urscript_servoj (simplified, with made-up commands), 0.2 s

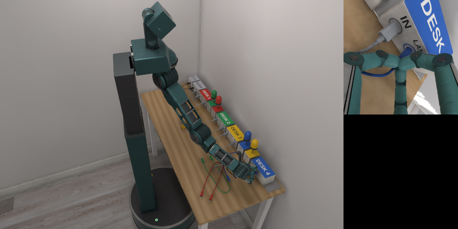R joints 55 38 42 34 -102 -17, 492 -317 41, 72 11 -69, 47 -80 36, 0, tips 0 -10 138, 4 2 135, -9 5 138. Torso joints 679. Base. Camera -71 -1094 1287, 11 74 -67, 98 -19 -4
servoj([0.9547, 0.6598, 0.7354, 0.5922, -1.7864, -0.2986])
rq_move(254)
set_thumb([0.000, -0.010, 0.138])
set_index([0.004, 0.002, 0.135])
set_middle([-0.009, 0.005, 0.138])
set_torso([0.679])
set_base([0.000, 0.000, 0.0000])

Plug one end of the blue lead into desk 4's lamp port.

servoj([0.9593, 0.6539, 0.7378, 0.5969, -1.7808, -0.3165])
rq_move(217)
set_thumb([0.000, 0.014, 0.116])
set_index([-0.020, -0.012, 0.107])
set_middle([0.019, -0.011, 0.105])
set_base([0.000, 0.000, 0.0019])
